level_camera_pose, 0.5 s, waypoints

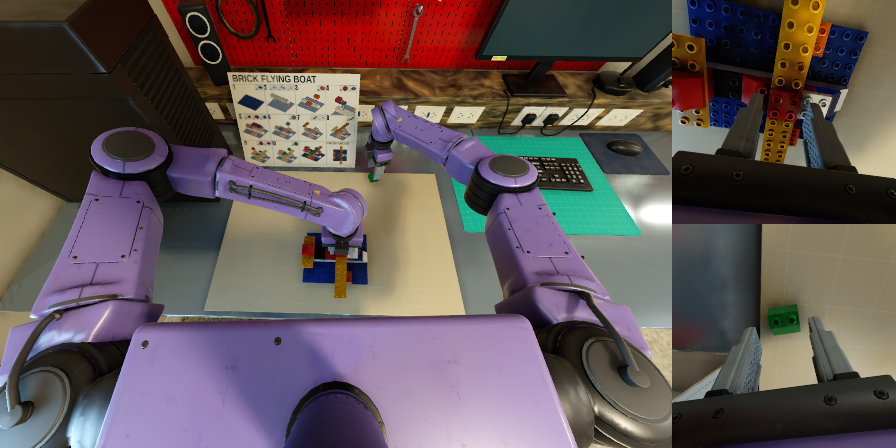R 137 625 530, 0 100 0, 25 0 -97, 48. L 15 593 223, 0 100 0, 100 0 -4, 41. Base. Head -1 63. Camera 684, 0 89 45, 100 0 0
R534656383500600500525500403048 L504648306500600500600500496041 B500500500 E500500

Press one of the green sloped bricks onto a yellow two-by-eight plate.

L504647306500600500600500496001 E500499
